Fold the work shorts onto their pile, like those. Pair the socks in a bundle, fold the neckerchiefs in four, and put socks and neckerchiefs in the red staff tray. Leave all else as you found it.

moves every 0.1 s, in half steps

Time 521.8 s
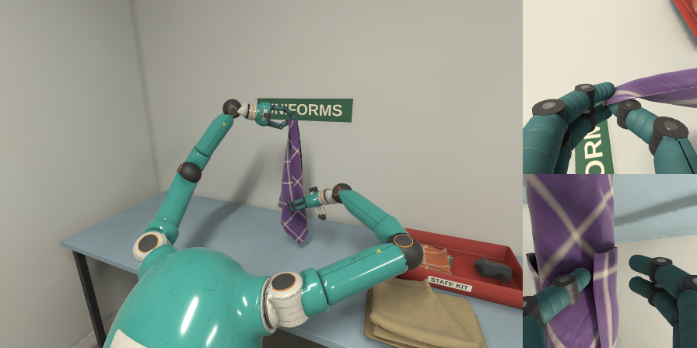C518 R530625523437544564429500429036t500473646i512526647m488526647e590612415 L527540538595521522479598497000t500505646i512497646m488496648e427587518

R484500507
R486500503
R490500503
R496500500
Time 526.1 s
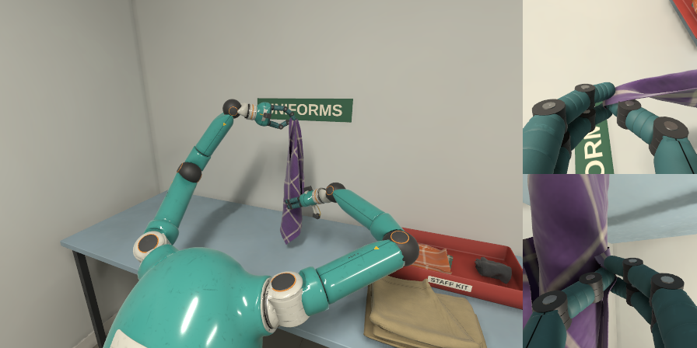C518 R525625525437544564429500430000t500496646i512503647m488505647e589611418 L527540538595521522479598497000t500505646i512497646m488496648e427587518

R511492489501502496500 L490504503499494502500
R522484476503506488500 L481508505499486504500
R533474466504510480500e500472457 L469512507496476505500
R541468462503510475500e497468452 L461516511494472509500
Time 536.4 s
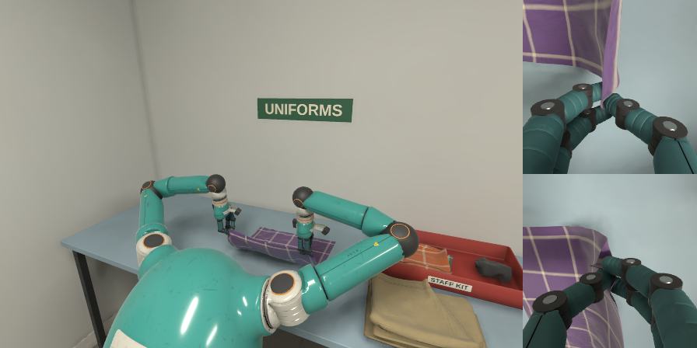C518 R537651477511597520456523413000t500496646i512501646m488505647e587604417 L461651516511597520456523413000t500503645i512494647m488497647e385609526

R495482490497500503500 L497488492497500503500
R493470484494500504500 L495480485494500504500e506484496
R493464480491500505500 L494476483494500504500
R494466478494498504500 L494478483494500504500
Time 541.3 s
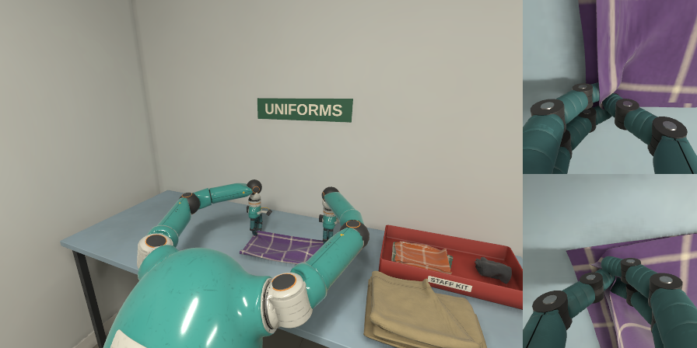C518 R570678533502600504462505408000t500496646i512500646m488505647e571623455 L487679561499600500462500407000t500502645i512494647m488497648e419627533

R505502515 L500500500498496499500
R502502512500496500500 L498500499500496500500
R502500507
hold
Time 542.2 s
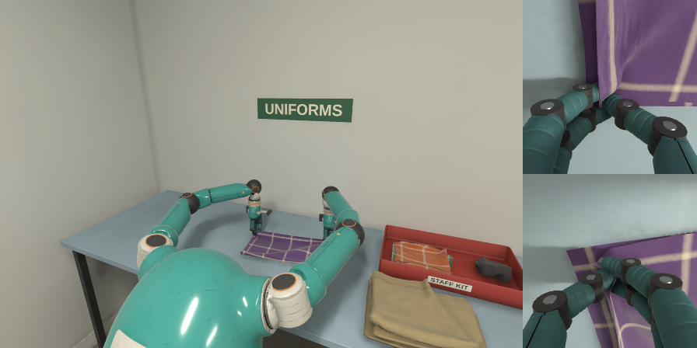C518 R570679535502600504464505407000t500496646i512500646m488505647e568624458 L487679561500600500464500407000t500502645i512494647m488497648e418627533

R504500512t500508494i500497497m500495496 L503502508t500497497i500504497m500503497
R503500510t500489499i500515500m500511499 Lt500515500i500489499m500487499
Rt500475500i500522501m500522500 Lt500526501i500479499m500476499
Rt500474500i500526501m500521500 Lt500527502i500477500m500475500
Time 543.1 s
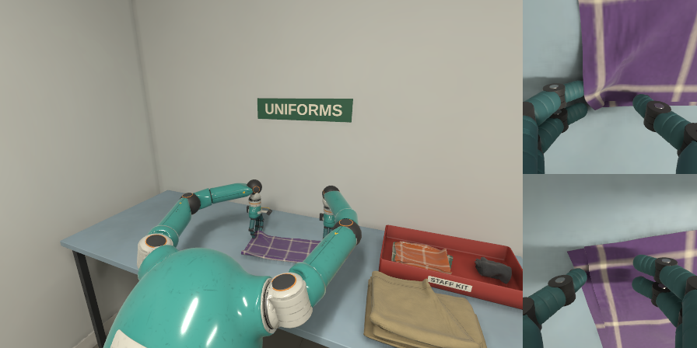C518 R571679537503600504464505407042t500470645i512529646m488529647e566624460 L488679562500600500464500407042t500531646i512471647m488471647e419627533

hold
R503484503 L502482501
R504466506 L503464503500498500500
R502448505500504500500 L503448503500494500500
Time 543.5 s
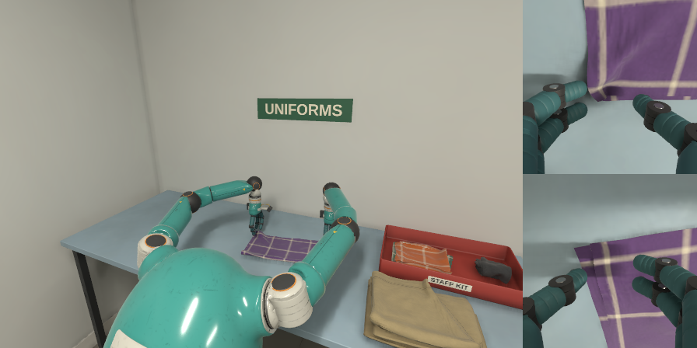C518 R571674538502600504464505407042t500470645i512529646m488529647e565623461 L488674562500600500465500406042t500531646i512471647m488471647e420625533

R502440501499510502500 L505442504503490499500
R496444494499518502500 L509442504503482499500
R491450486497526501500 L513448499503474499500e516466491
R486456475497528501500e513472484 L519456495503472497500
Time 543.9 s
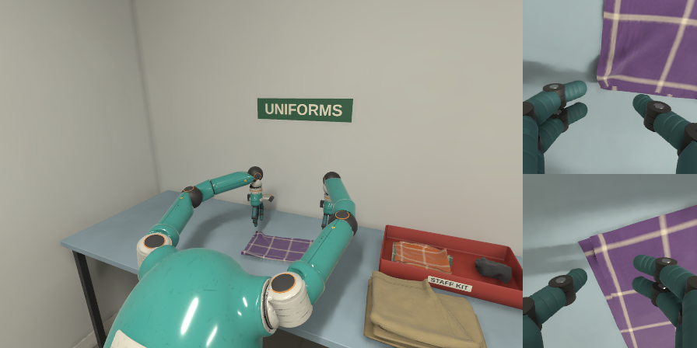C518 R570662536502600503450503413042t500470645i512529646m488529647e563617461 L490662562501600502480502402042t500531646i512471647m488471647e423619531

R480462469497526503500e520474476 L524462492503472497500
R477472465497524503500e524478471 L525470491503474497500
R477484465497522501500 L525482491503478499500
R479490470497516501500 L520490493503484499500
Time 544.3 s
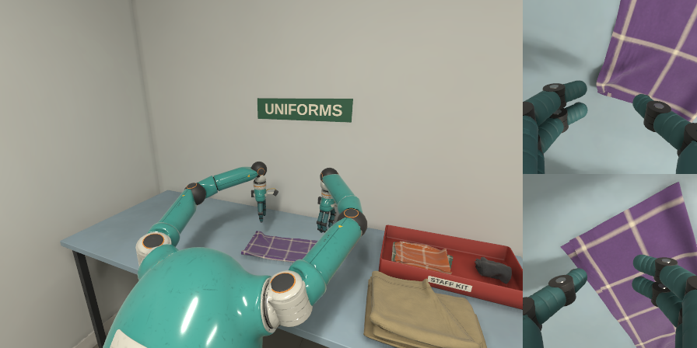C518 R565657528501600501436501423042t500470645i512529646m488529647e568612455 L496656561502600504498504400042t500531646i512471647m488471647e427614530

R485494477499510502500 L513496494501488498500
R490498487499506502500 L505498498
L503498499500498500500
hold
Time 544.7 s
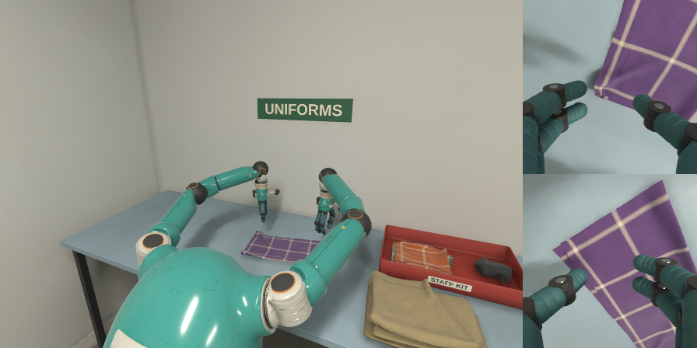C518 R564656526500600501433501426042t500470645i512529646m488529647e570612452 L497656560502600505502504400042t500531646i512471647m488471647e428614529

hold
R492500493500504500500 L506502500500494500500
R482500485500510500500 L516502498500486500500
R473502476500518500500 L527502496500478500500
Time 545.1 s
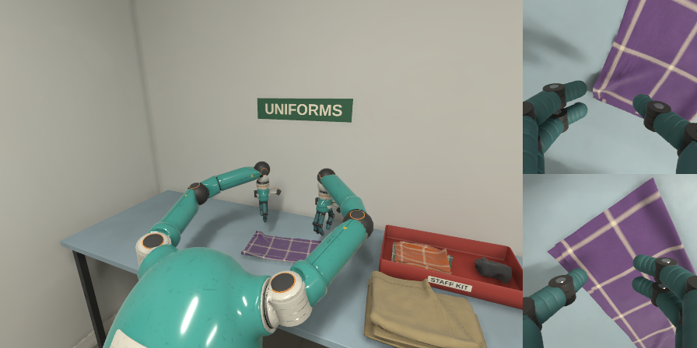C518 R561656524500600500429501429042t500470645i512529646m488529647e572612451 L499656560502600505509504401042t500531646i512471647m488471647e430614529

R466504472500524500500 L535502494499470497500
R462504472500526500500 L535504494499468497500
R461504474499526502500e510494485 L535506494501468498500
R460506476499524502500e507492488 L535508494501468498500
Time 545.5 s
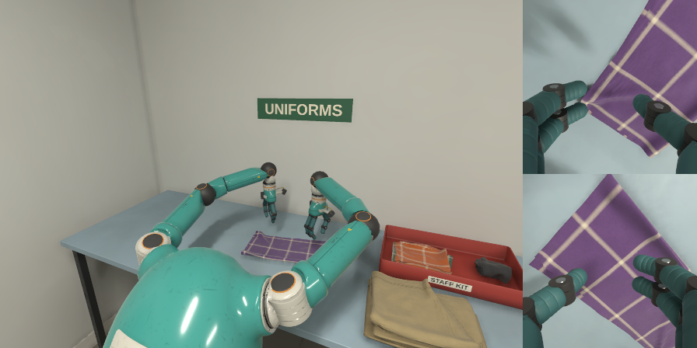C518 R553657518500600500417500444042t500470645i512529646m488529647e575611447 L507657559502600505533504406042t500531646i512471647m488471647e438614526

R461508478500524500500e504492491 L533510492498468499500
R462510481500526500500 L532510491498468499500
R461508485499526502500 L530510490501468498500
R462508487499524502500 L530510490501468498500
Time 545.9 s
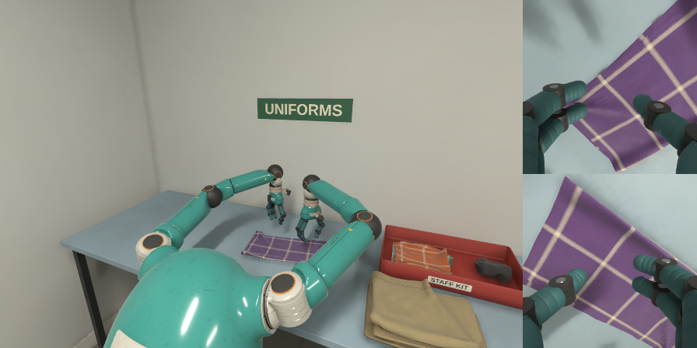C518 R544659514500600500408500461042t500470645i512529646m488529647e575610446 L514659557502600505555503416042t500531646i512471647m488471647e445615524

R461512489500524500500 L528512489499468497500
R464514492500526500500 L528512489498470499500
R465512495499528502500 L526514489498470499500
R465514497499530502500 L527516487498470499500
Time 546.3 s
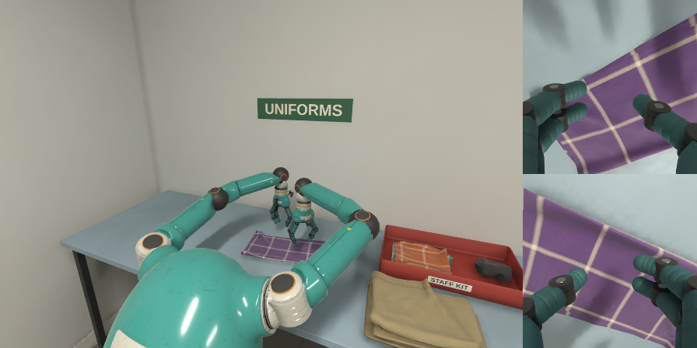C518 R536662512500600500402500480042t500470645i512529646m488529647e574610447 L520662554502600504573501431042t500531646i512471647m488471647e451617520

R462518498500532500500 L527520487497470501500
R461522500500532500500 L525522486497470501500
R463524502500532500500e488500515 L525524486497470501500
R464526505500532500500e485498518 L524526488497470501500
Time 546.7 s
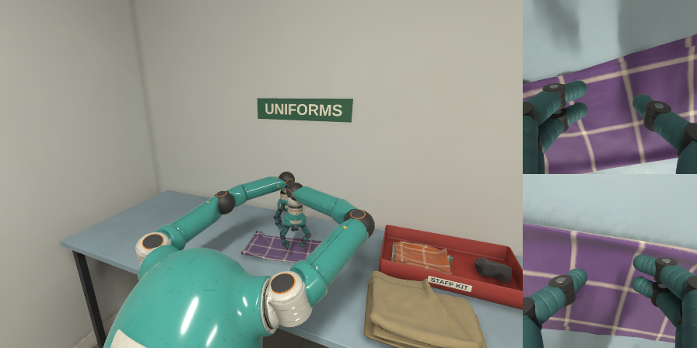C518 R528667512500600500400500505042t500470645i512529646m488529647e572611450 L525667551500600502586501449042t500531646i512471647m488471647e458619516

R463528507500532500500 L522528487497470501500
R465528508500530500500 L520528488498474499500
R469524507500524500500 L517524490498478499500
R478518506500518500500 L512518492498482499500
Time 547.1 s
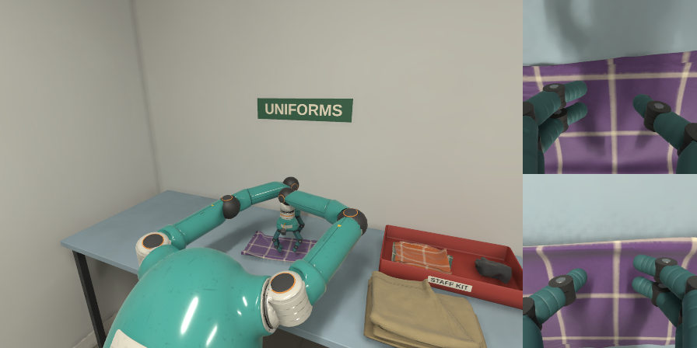C518 R521672514500600500403500525042t500470645i512529646m488529647e568612455 L529673549500600500594500467042t500531646i512471647m488471647e464622512

R485512505499514502500 L509512493498488499500
R492506503 L505506498500494500500
hold
hold
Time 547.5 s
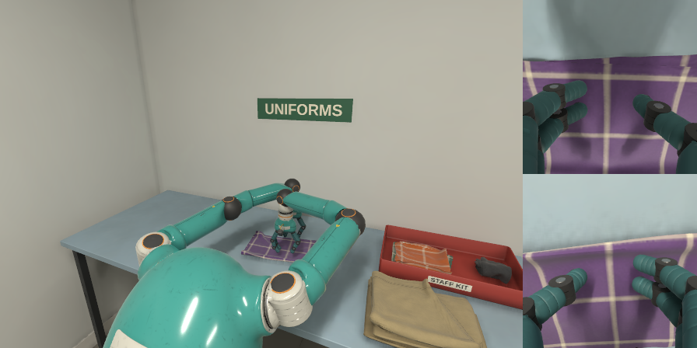C518 R520674514500600499404500529042t500470645i512529646m488529647e567613456 L530674548500600500596500471042t500531646i512471647m488471647e465623511

hold
R500522500503500499500 L498520499
R501542498 L499538497499500502500
R501534498 L500532500
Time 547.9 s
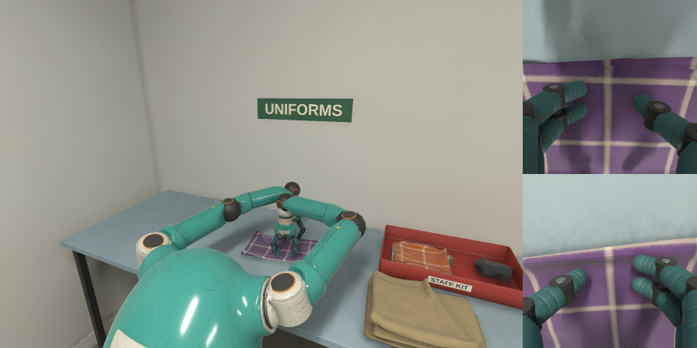C518 R520679514500600500404500529042t500470645i512529646m488529647e568615456 L530679548499600500596501471042t500531646i512471647m488471647e464625512

hold
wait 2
L500500500
hold
R500502500 L500504500
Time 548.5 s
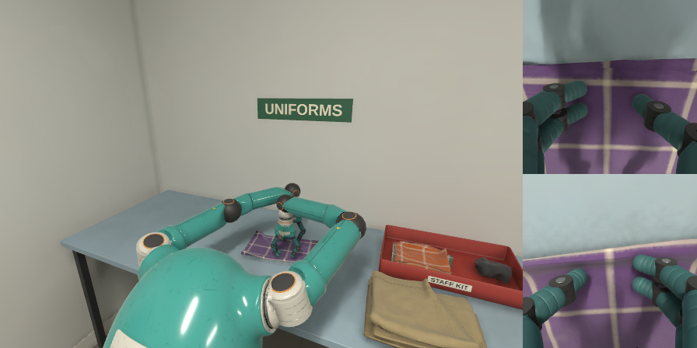C518 R520679514500600501404500529042t500470645i512529646m488529647e568616456 L530679548499600500596501471042t500531646i512471647m488471647e465626512

R500506500 L500506500
R500508500 L500508500
R500506500 L500508500
R500506500 L498508499
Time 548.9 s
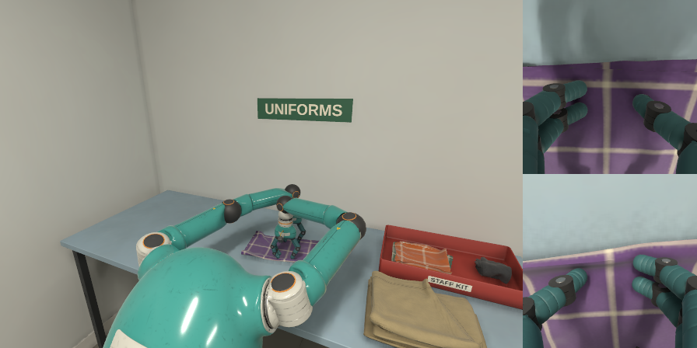C518 R520681514500600501404500529042t500470645i512529646m488529647e568616456 L530681548499600500596501471042t500531646i512471647m488471647e465627512

R500506500 L500506500
R500508500 L500508500
R500506500
R500504500 L500508500498500499500
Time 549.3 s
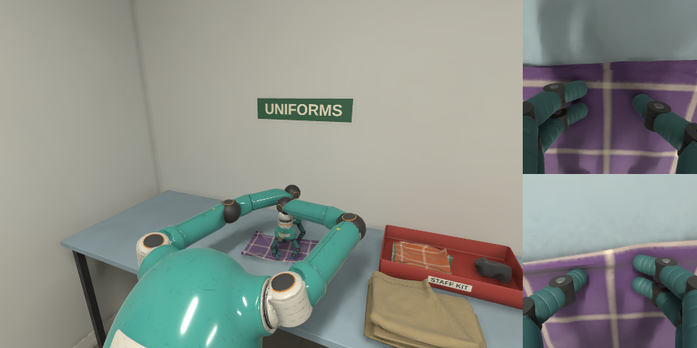C518 R520682514500600501404500529042t500470645i512529646m488529646e568617457 L530681548499600500596501471042t500531646i512471646m488471647e464627513

Lt500499500
hold
hold
Rt500505500i500496500m500496500 Lt500495500i500504500m500505500
R502506501
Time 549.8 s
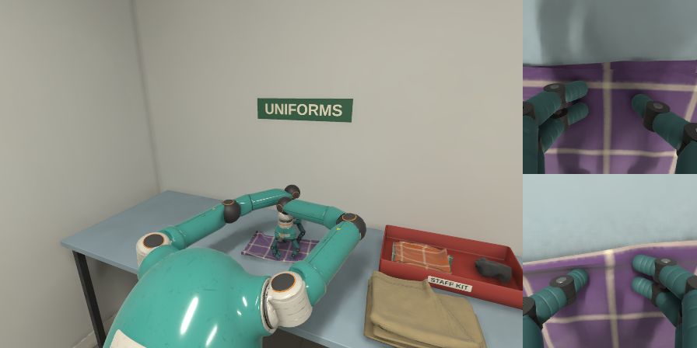C518 R519682514500600501404499529039t500472645i512528646m488527646e568617456 L530681548500600500596500471038t500528646i512472646m488473646e464627513

Rm500495500 Lt500495500
Rt500505500i500496500m500496500 Lt500495500i500504500m500505500
Ri500496500m500496500 Lt500495500i500504500
R502508501t500504500m500496500 L500510500t500495500i500504500m500504500
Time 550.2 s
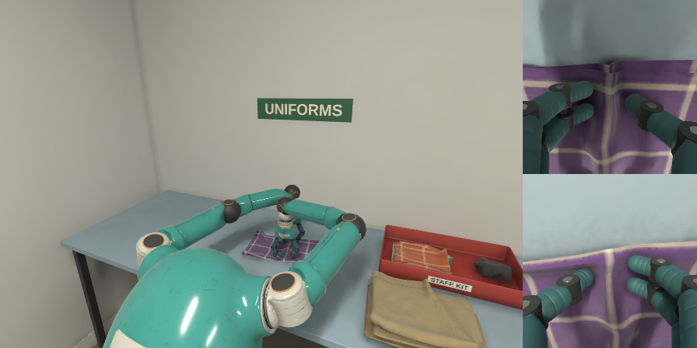C518 R520682514499600501404499529030t500477645i512524646m488523646e568617456 L530681548500600500596500471028t500523645i512477646m488478646e464627513

Rt500504500i500496500m500496500 Lt500495500i500504500m500504500
Rt500504500m500496500 Lt500495500m500504500
R503506499t500504501i500497501m500496501 L502508501t500495500i500503500m500504500
Rt500504501i500497501m500496501 Lt500495500i500503501m500504500
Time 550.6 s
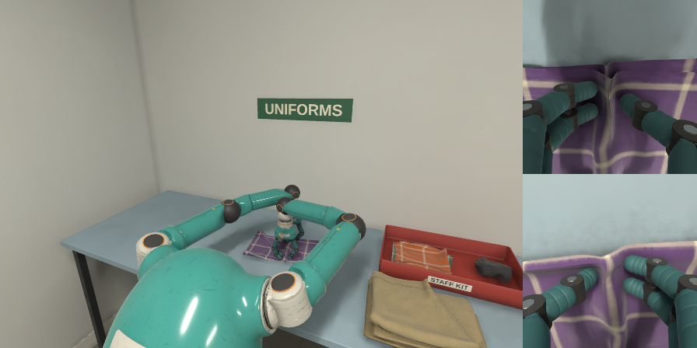C518 R520682514500600501404499529023t500480645i512521646m488520646e568617457 L530681548500600500596500471020t500518645i512480646m488481646e464627513

Rt500505500i500497501m500496500 Lt500496500i500503501m500504500
Rt500506499i500496500m500495500 Lt500496500i500503500m500504500
Rt500506500i500495500m500494500 L500510500t500496500i500504500m500504500
Rt500505500i500495500 Lt500496500i500504500m500504500
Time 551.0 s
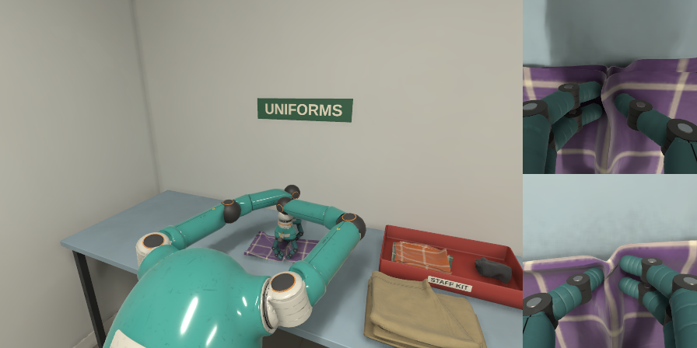C518 R519682514500600501404499529012t500486646i512517646m488515647e568617457 L530681548500600500596500471010t500513645i512485646m488486646e464627513

Rt500505500i500496500m500495500 Lt500496501i500503501m500504501
Rt500506500i500495500m500495500 L499508502t500496501i500503501m500504501
Rt500506500m500495500 Lt500496500i500504500m500504500
Rt500506500i500496500m500495500 Lt500494500i500505500m500506500
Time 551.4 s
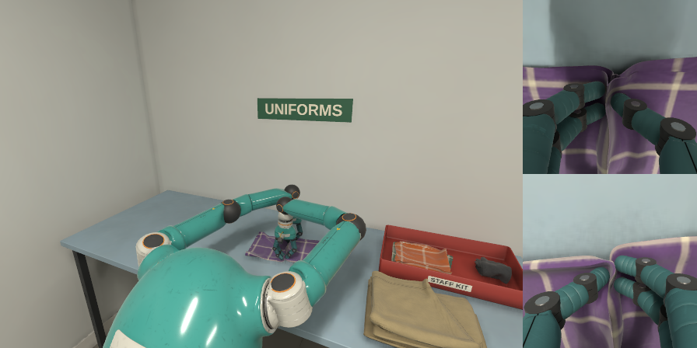C518 R520682514500600501404499529003t500492646i512512646m488511647e568617457 L530681548500600500596500471003t500509646i512488647m488489647e464627513

Rt500506500i500495500m500494500 Lt500494500i500505500m500506500
Rt500506499i500495500 Lt500499500i500505500m500506500
Rt500502499i500495500m500496499 Li500506500m500507499
Ri500493500m500498499 Li500507500m500508499
